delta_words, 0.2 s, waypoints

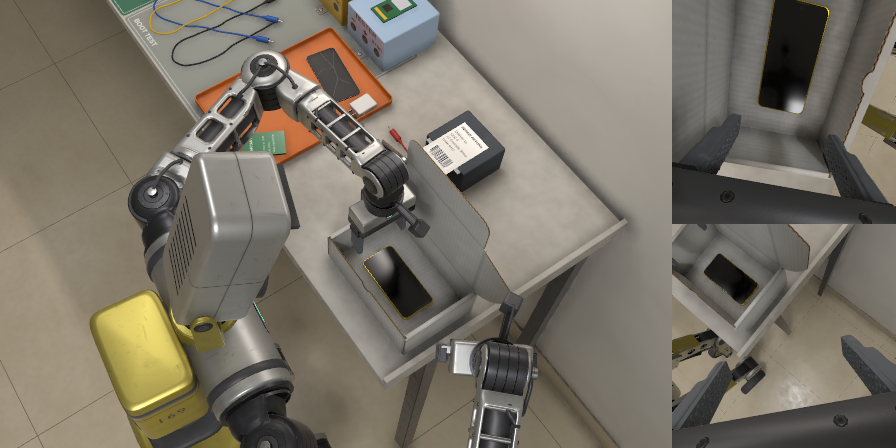R 217 1201 425, 3 91 42, 100 0 -8, 110. L 76 1338 702, 0 100 0, -85 0 -53, 84. Base. Camera 1450, 0 88 48, 100 0 0

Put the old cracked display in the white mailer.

R right 0 tipaway 0 L left 34 up 1 away 43 cw 1 B500500500
